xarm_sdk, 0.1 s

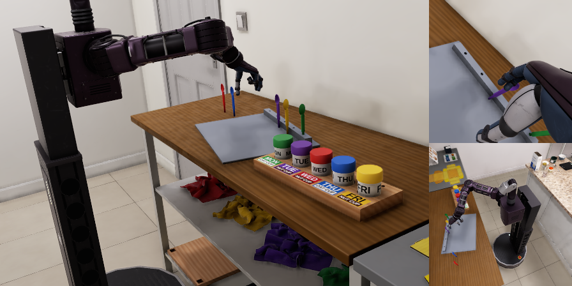R 551 -134 162, 0 0 -100, 100 1 0, 70, tips 13 -2 105, 20 80 105, 6 80 105, -8 34 56, -18 33 50. Base. Camera -276 -1503 549, 42 84 -34, 88 -47 -9
arm.set_servo_cartesian([550.7, -133.8, 162.2, -179.9, 0.0, 90.7])
arm.set_gripper_position(734)
arm.move_thumb(12.6, -1.8, 104.6)
arm.move_index(19.7, 80.4, 105.1)
arm.move_middle(5.6, 80.3, 104.9)
arm.move_ring(-8.5, 33.8, 55.6)
arm.move_little(-17.6, 33.1, 50.2)
base.move(0.0, 0.0, 0.0)

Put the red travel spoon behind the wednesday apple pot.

arm.set_servo_cartesian([563.8, -74.1, 162.8, -179.8, -0.1, 95.8])
arm.set_gripper_position(733)
arm.move_thumb(12.6, -2.1, 104.7)
arm.move_index(19.8, 80.9, 105.1)
arm.move_middle(5.6, 80.2, 104.7)
arm.move_little(-17.4, 33.1, 50.3)
base.move(0.0, -0.2, 0.0)
